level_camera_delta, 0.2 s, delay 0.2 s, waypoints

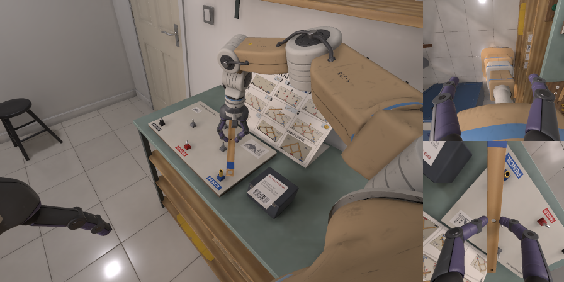R 73 497 556, 0 100 0, -99 0 10, 18, tips 0 -17 145, 0 17 146. L -209 286 86, 0 100 -1, 76 0 65, 126, tips 0 75 146, 0 -74 147. Base. Head -40 42. Camera 637, 0 67 74, 100 0 0

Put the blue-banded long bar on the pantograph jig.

R500500500500500499486t500514494i500478491 L500500500501500500500 B553500500 E504501
